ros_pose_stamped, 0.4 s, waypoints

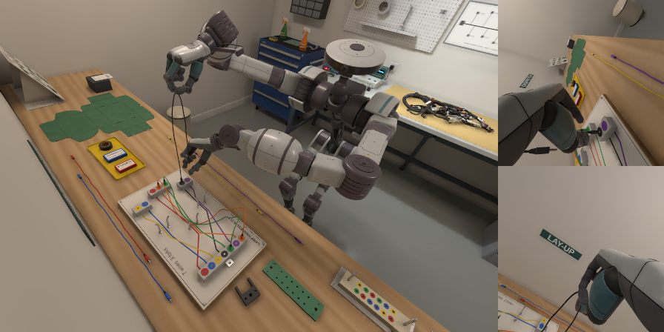R 857 -237 455, 42 0 -91, 91 1 42, 0, tips 24 51 134, 28 65 135, 9 56 79. L 833 -248 122, 61 -4 -79, 0 100 -5, 9, tips 21 -37 153, 23 -79 155, 9 -54 92. Base. Camera 1207 352 777, -59 -45 -67, -68 72 11
right_pose: {position: {x: 0.8574, y: -0.2369, z: 0.4555}, orientation: {x: 0.688, y: 0.693, z: 0.151, w: 0.155}}
right_gripper: {position: 0.0000}
right_thumb: {thumb_x: 0.0241, thumb_y: 0.0506, thumb_z: 0.1336}
right_index: {index_x: 0.0280, index_y: 0.0653, index_z: 0.1355}
right_middle: {middle_x: 0.0088, middle_y: 0.0558, middle_z: 0.0786}
left_pose: {position: {x: 0.8333, y: -0.2484, z: 0.1219}, orientation: {x: -0.011, y: 0.946, z: -0.025, w: 0.322}}
left_gripper: {position: 0.0095}
left_thumb: {thumb_x: 0.0210, thumb_y: -0.0369, thumb_z: 0.1530}
left_index: {index_x: 0.0232, index_y: -0.0793, index_z: 0.1549}
left_middle: {middle_x: 0.0086, middle_y: -0.0542, middle_z: 0.0924}
base: {forward: 0.0000, left: 0.0000, turn_left: 0.000}

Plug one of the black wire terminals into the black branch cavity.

right_pose: {position: {x: 0.8572, y: -0.2371, z: 0.4556}, orientation: {x: 0.688, y: 0.693, z: 0.152, w: 0.155}}
right_thumb: {thumb_x: 0.0282, thumb_y: 0.0724, thumb_z: 0.1193}
right_index: {index_x: 0.0322, index_y: 0.0459, index_z: 0.1220}
right_middle: {middle_x: 0.0088, middle_y: 0.0560, middle_z: 0.0784}
left_pose: {position: {x: 0.8331, y: -0.2486, z: 0.1219}, orientation: {x: -0.011, y: 0.946, z: -0.025, w: 0.322}}
left_gripper: {position: 0.0545}
left_thumb: {thumb_x: 0.0212, thumb_y: -0.0016, thumb_z: 0.1550}
left_index: {index_x: 0.0210, index_y: -0.1170, index_z: 0.1556}
left_middle: {middle_x: 0.0086, middle_y: -0.0544, middle_z: 0.0920}
base: {forward: -0.0001, left: -0.0001, turn_left: 0.000}
